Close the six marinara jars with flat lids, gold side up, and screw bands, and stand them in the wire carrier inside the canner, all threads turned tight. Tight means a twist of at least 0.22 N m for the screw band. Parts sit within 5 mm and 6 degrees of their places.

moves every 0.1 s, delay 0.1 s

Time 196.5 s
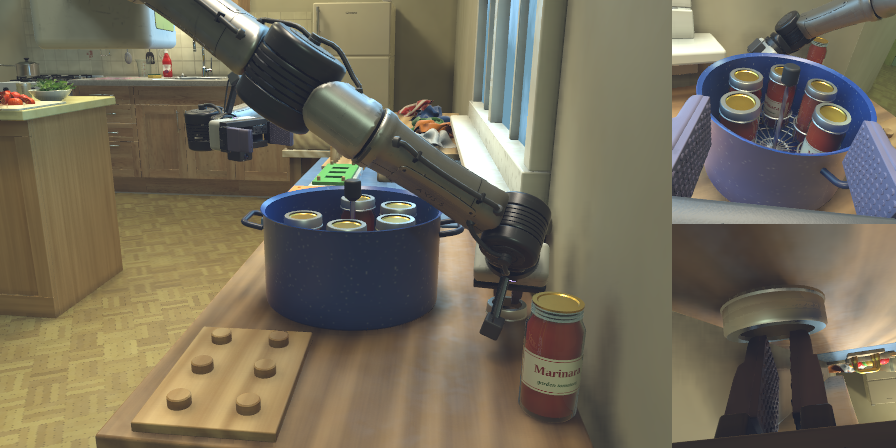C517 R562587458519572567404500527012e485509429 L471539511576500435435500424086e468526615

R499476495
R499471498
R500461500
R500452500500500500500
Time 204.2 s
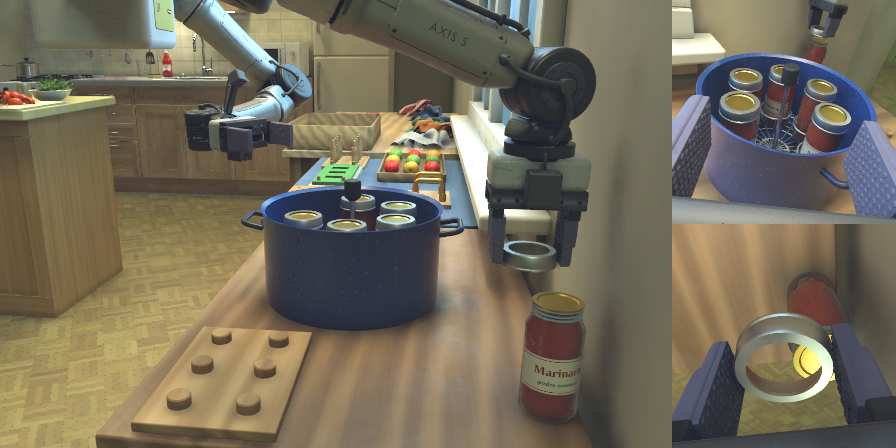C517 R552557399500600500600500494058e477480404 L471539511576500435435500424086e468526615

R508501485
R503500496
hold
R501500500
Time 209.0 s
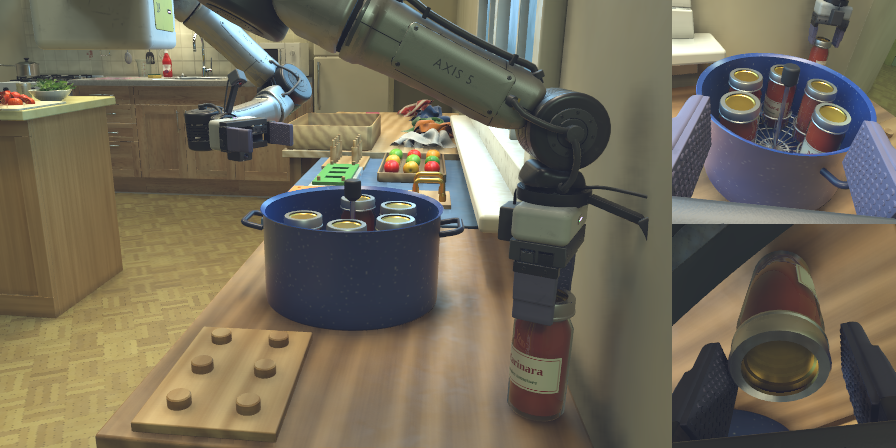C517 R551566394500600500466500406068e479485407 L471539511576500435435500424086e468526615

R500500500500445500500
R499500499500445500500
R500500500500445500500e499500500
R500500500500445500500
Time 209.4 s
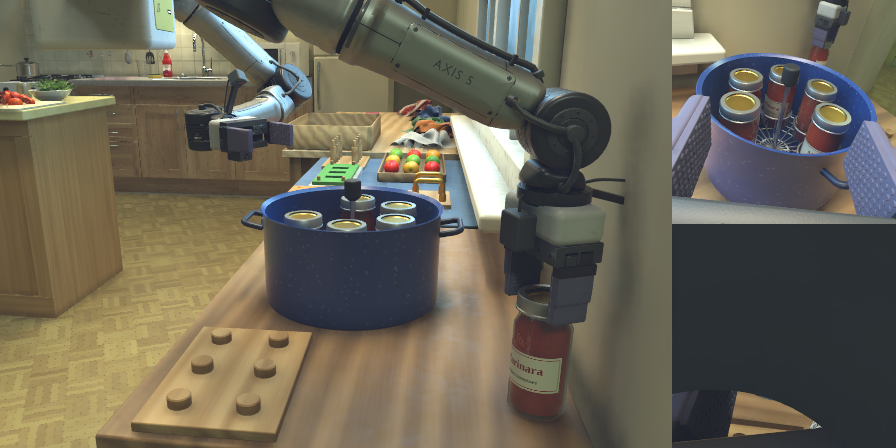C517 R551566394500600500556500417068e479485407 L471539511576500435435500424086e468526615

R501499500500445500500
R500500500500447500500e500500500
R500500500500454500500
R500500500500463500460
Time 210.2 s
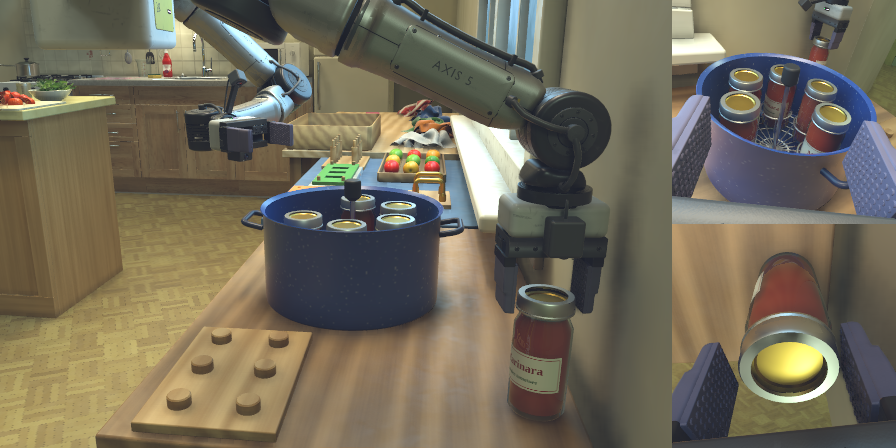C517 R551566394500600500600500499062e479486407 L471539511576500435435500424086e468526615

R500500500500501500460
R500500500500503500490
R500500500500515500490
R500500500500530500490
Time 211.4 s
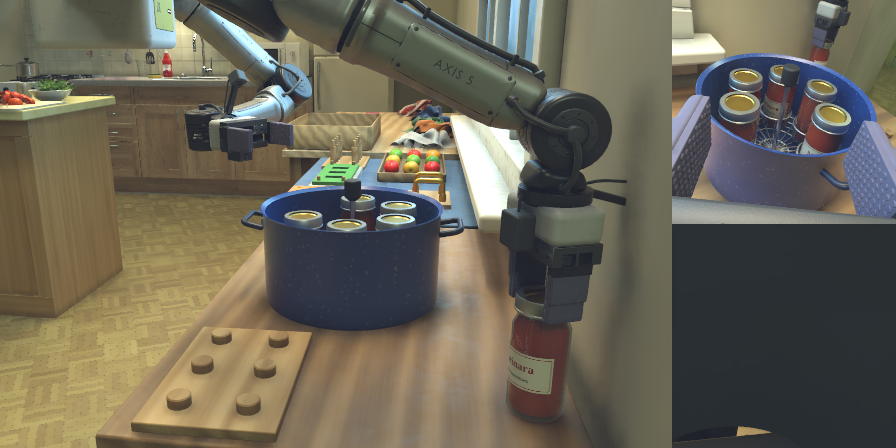C517 R552567394500600501501501400058e479485407 L471539511576500435435500424086e468526615

R499503501500555501500e502498502
R499503501500555501500
R500503501499555501500
R499503501500555500500
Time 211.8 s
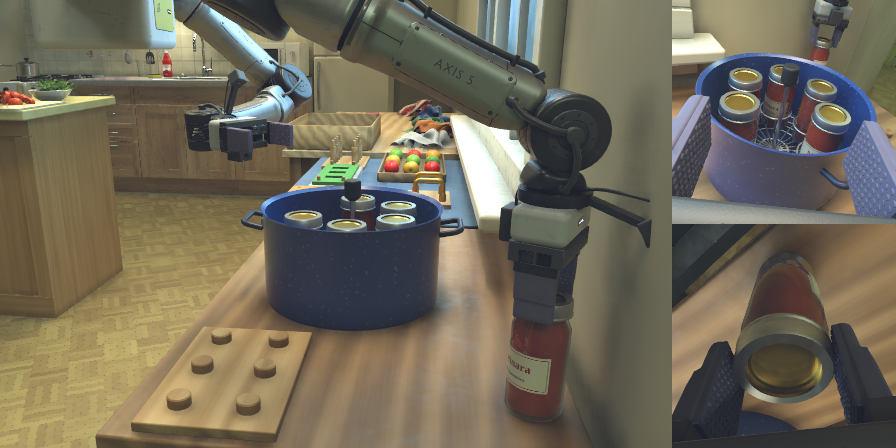C517 R552567394500600501427500432058e479484408 L471539511576500435435500424086e468526615

R499503501500555500500e501499501
R499503500500553500500
R500503500500547501500
R499503500500537501500
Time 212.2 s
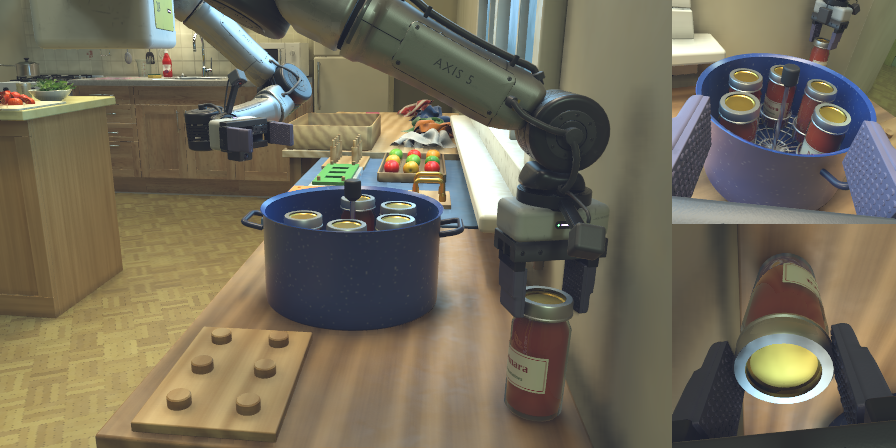C517 R552567394500600500401500513058e480484408 L471539511576500435435500424086e468526615

R499503500500521500500
R499503500500507500500
hold
hold
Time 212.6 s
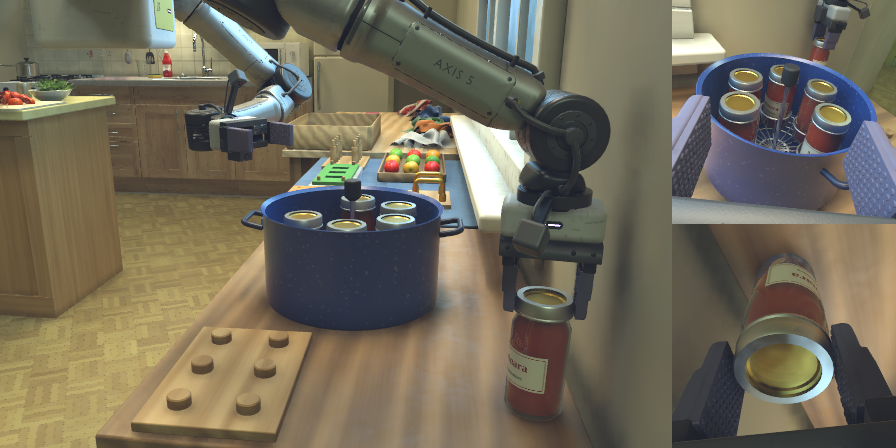C517 R552567394501600500405501532058e480484408 L471539511576500435435500424086e468526615

R499490501
R498475501500496500500e493481488
R499457501500486500500e490472484
R499445503500474500500
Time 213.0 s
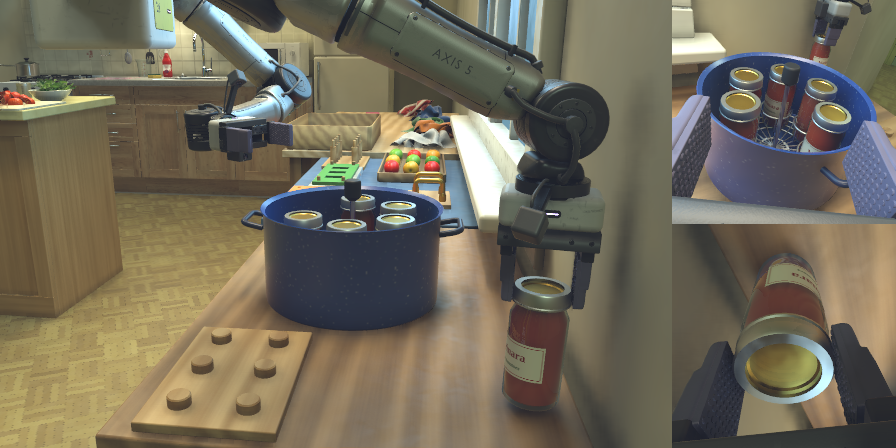C517 R551560395500600500404500527058e477478403 L470539511576500435435500424086e468526615

R497444507500461500500
R494450509500451500500
R492455512501447500500
R491458514501445500500e484482488
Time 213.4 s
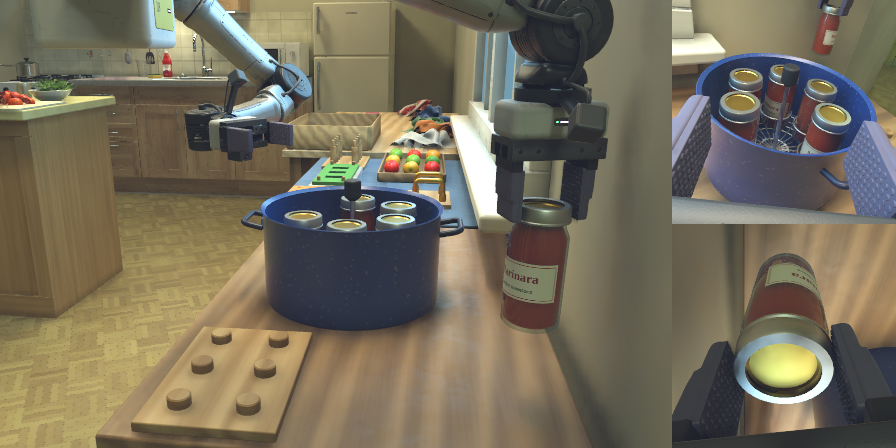C517 R549538398500600500406500467058e470468397 L470539511576500435435500424086e468526615

R488461517500445500500e486485490
R486464521500445500500e486489490
R483469525500445500500e485491491
R481474528500446500500e486493493
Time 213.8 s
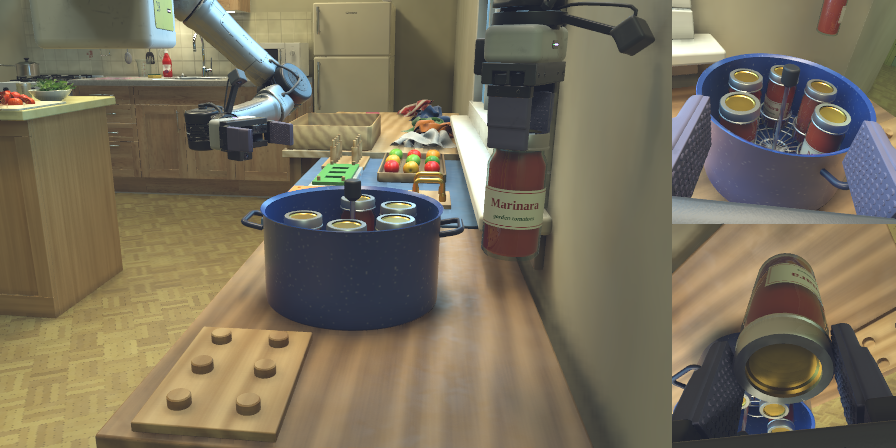C517 R543523407500600500460500408058e463463392 L471539511576500435435500424086e468526615

R480478531501446500500e487494493
R479483533501445500500e490496495
R477489534500445500500e490497495
R476493535500446500500e492499496
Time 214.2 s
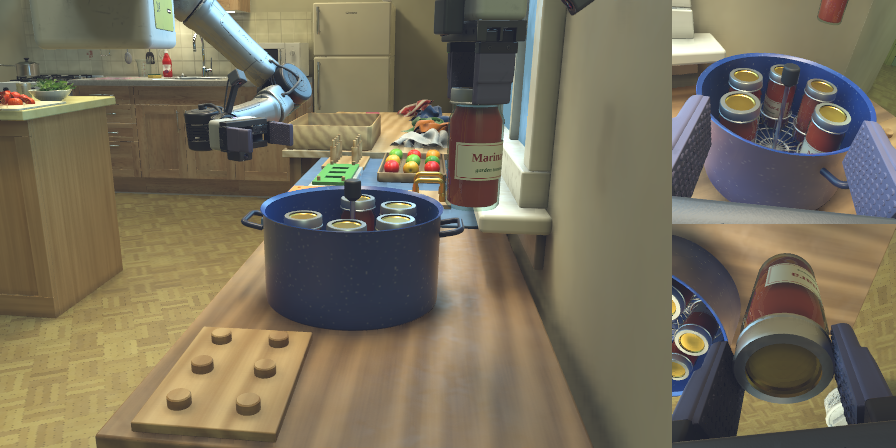C517 R534515420500600500540500408058e458461390 L471539511576500435435500424086e468526615

R476496535500446500500e495499498
R476498535500445500500e498500499
R476499535500445500500
R477499536500446500500
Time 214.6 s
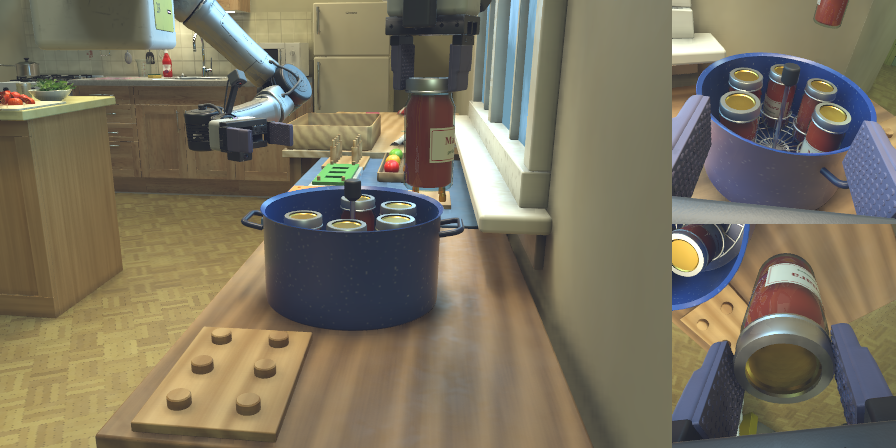C517 R523514436500600499594500467058e457461389 L471539511576500435435500424086e468526615

R476499536500446500500
R476498535500447500500e507498504
R477498535500447501500e510496505
R477499535500446501500e514497508
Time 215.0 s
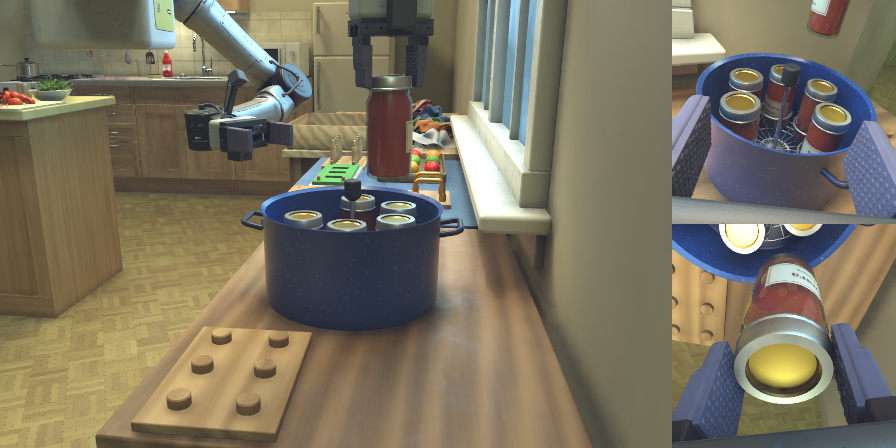C517 R513514451500600499589500546058e460461391 L470539511576500435435500424086e468526615

R476500535500446500500e515499509
R476501535501447500500e517499511 L500500498
R475503537501447500500e521499514 L501500489500499500500
R474505538500448500500e525500516 L505499479500497500500
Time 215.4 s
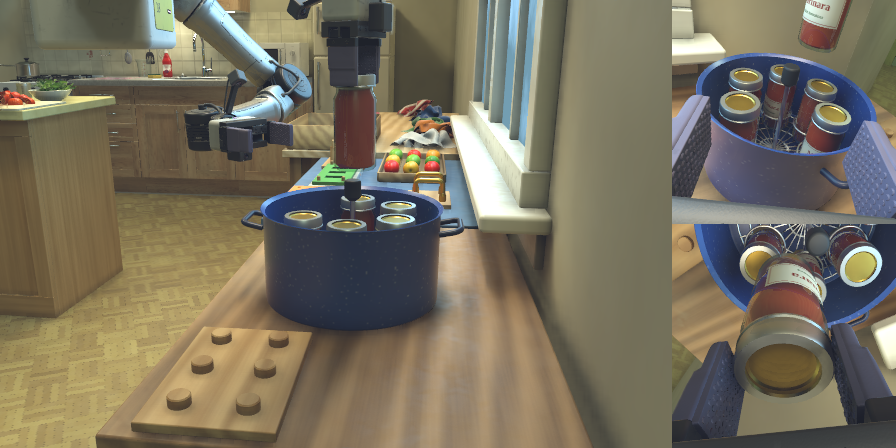C517 R502514467500600500527500596058e467460395 L470539510576500435435500424086e468527613

R473510539500456500500e530503522 L515499468500494500500
R473515539500466501500e533507526 L525500461500492500500
R480521529500479501500e526510522 L534500460500494500500e502506475
R488522517501491500500e516511515 L538499464500496500488e509494468
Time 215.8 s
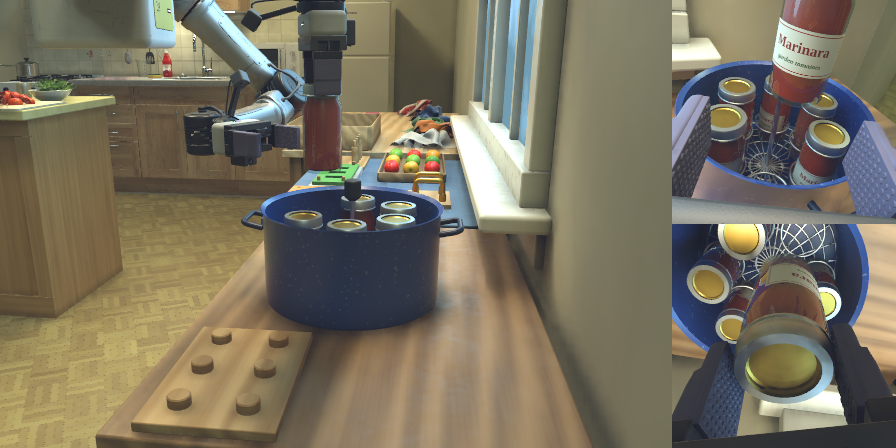C517 R491520484500600499467501594058e480463405 L478539495581500442442500419086e468530598

R495514508 L533500473
L526500480500500500460
L514500491500500501460
R500499500 L505500498500500500460
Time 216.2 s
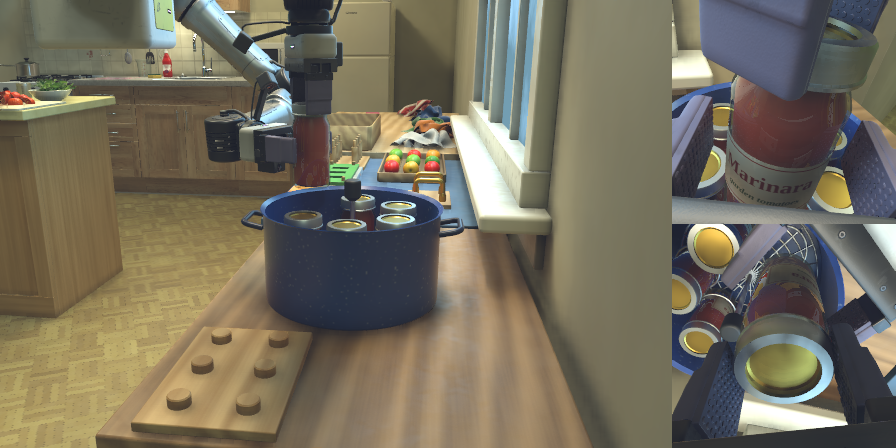C517 R489526487500600500463500593058e482465407 L492539484583500444444500417070e472527589

L500500500500500500460
L500500500500500500460
L500500500500500500490
R501499500500502500500 L500500500500500500490
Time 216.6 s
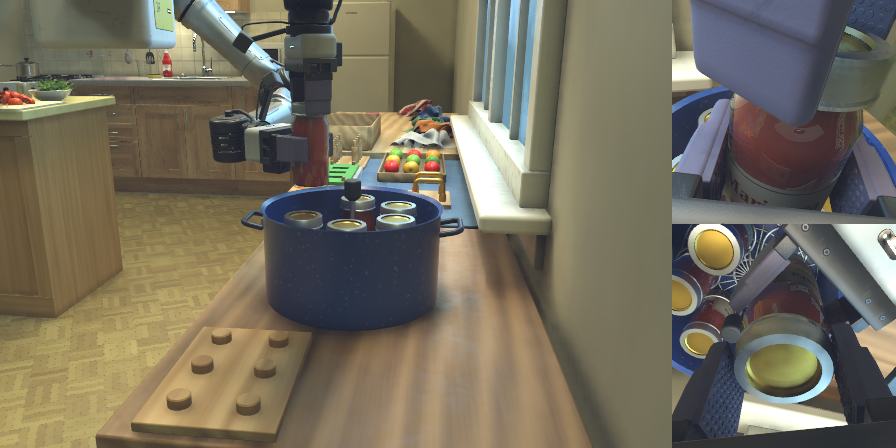C517 R488526487500600500464500593058e482465407 L492539485583500444444500417058e472527589

R501499500500514500500 L500500500500500500490
R501499500500529500500
R501499500500542499500
R500499500500549499500
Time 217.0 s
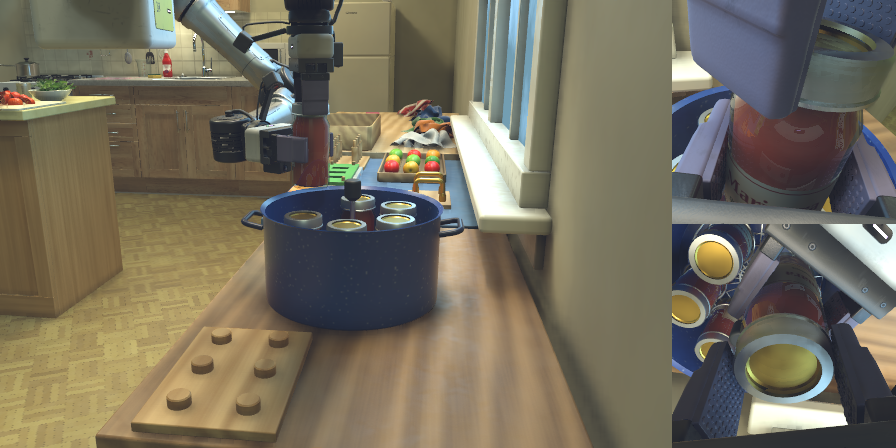C517 R489526487500600500493500600058e482467407 L492539485583500444444500417058e472527589

R500499500500552500500e499502498
R500499500500553500500
R501499500500553499500
R500499500501553499500
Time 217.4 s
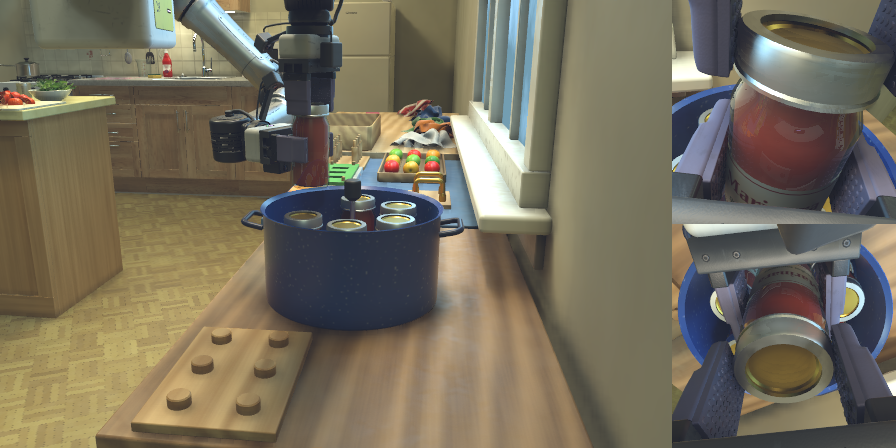C517 R488526487499600499573501569058e482468406 L492539485583500444444500417058e472527589

R500499500501553499500e498502499
R500499500500553499500
R501499500500553499500
R501499500500553499500
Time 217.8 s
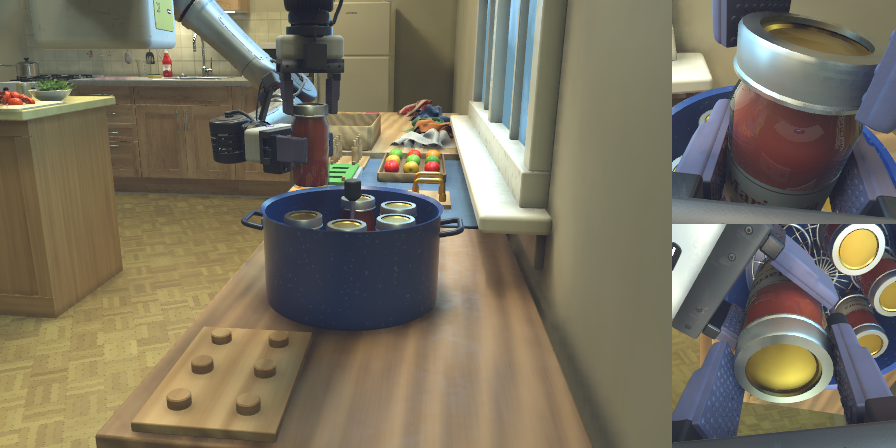C517 R488526487499600499600501506058e481470406 L492539485583499444444501417058e472527589

R500499500500553499500e498504498
R500499500500552498500
R501499500500546498500
R501499500500537499500e499501499
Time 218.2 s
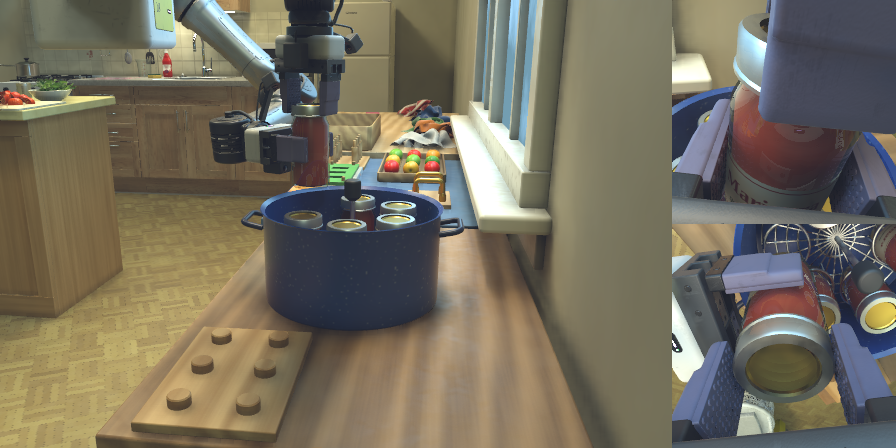C517 R488526487499600500575501434058e480472406 L491539484582499443443500418058e472526590

R500499499499523500500
hold
hold
hold
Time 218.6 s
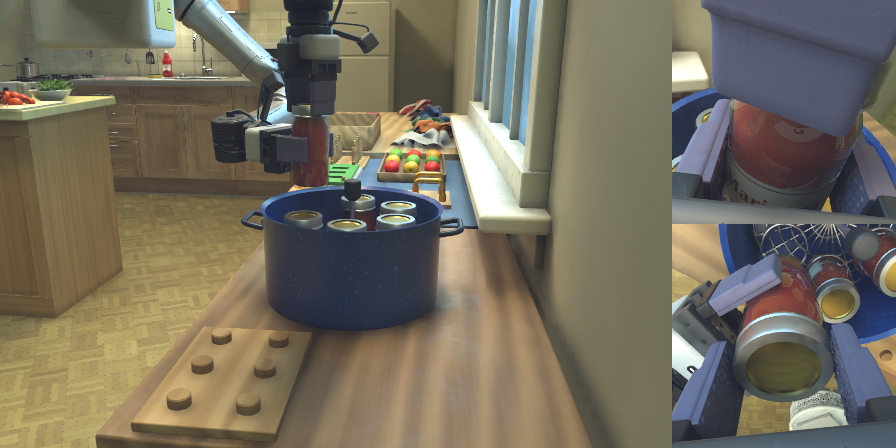C517 R488526487499600500557500418058e480472406 L492539484582500442442500418058e472526590

L500499500500498500516
hold
hold
hold
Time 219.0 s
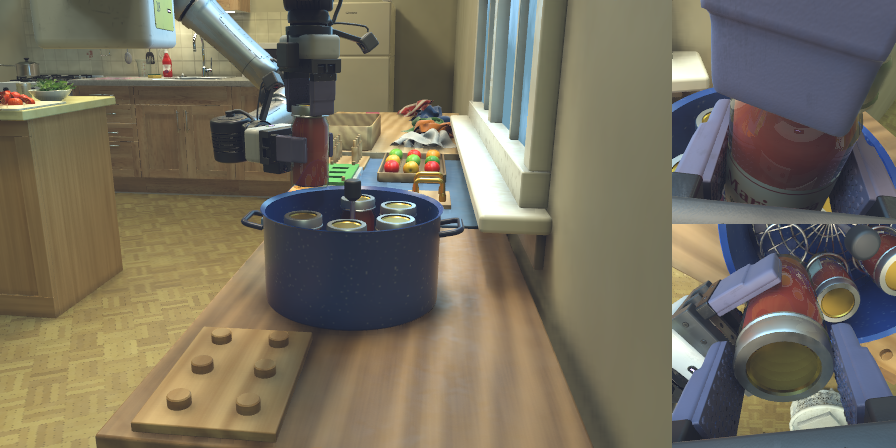C517 R488526487500600500555500417058e480472406 L492539484582500443443500418071e472526590

R500499500500501500500
hold
L499500502500500500512
L492500507
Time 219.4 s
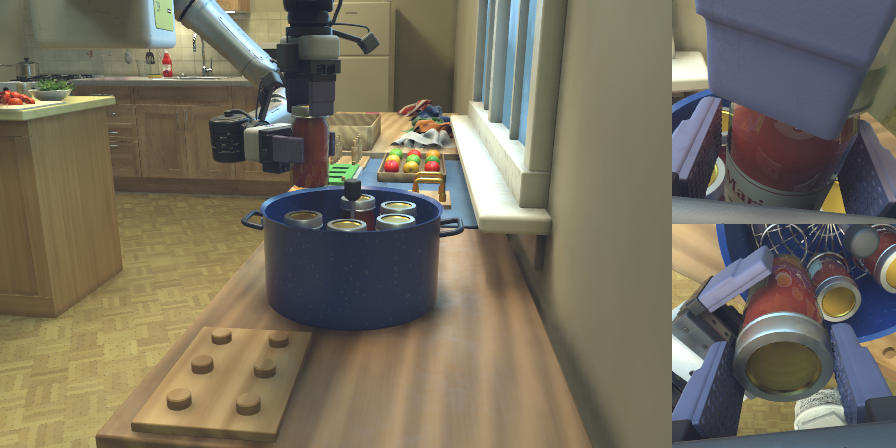C517 R488526487499600500555500416058e480472406 L491539485582500443443500418083e472527589

L482500514
L470501522500501500500
R500500500500498500500 L463500528500502500500e493507524
R502508501500491500500 L463500532500506500500e496502530
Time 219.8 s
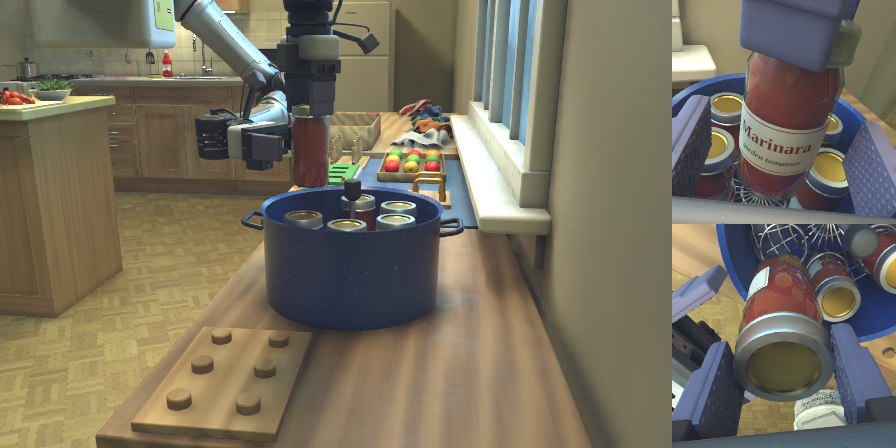C517 R488526487499600500556500417058e480473406 L479539494582500442442500418086e469529597

R503515501500482500500 L468500533500509500500e497497536
R503520501500469500500 L478500530500508500500e498494533
R501523500500459500500 L487500522500506500500e499493525
R500523499500455500500 L494500511e500495514
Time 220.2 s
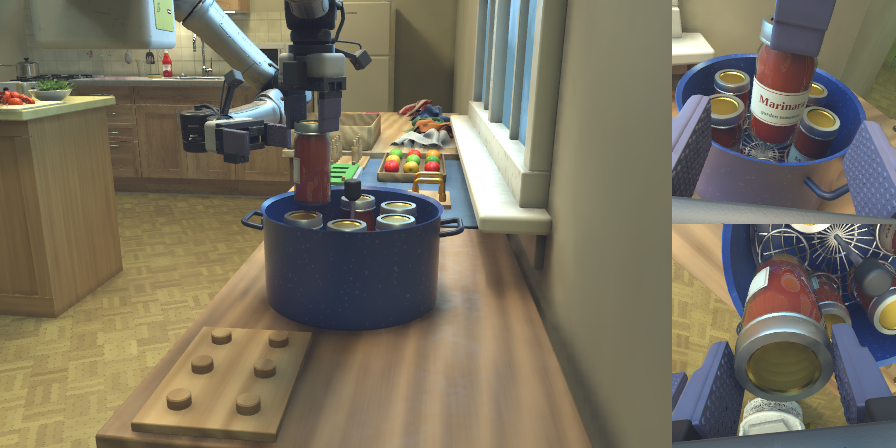C517 R489535487500600500586500449058e481476407 L469539506575501433433500425086e468528611

R501523499500454500500 L499499503
R501523499500454500500e503504504
R500523500500457500500e504504505
R500522500500468500500e504504505
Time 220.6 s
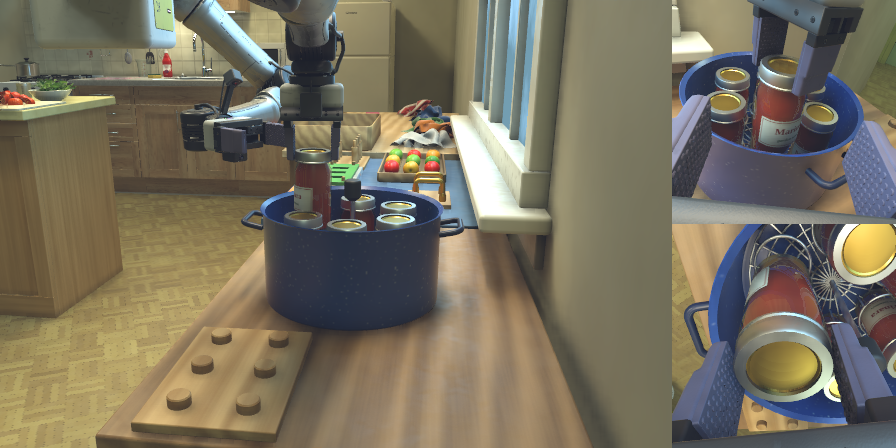C517 R489546487500600500599500514058e482478408 L469539507574501433433500426086e468527612

R500521500500481500500
R500518499500491500500
R500515499
R500511500
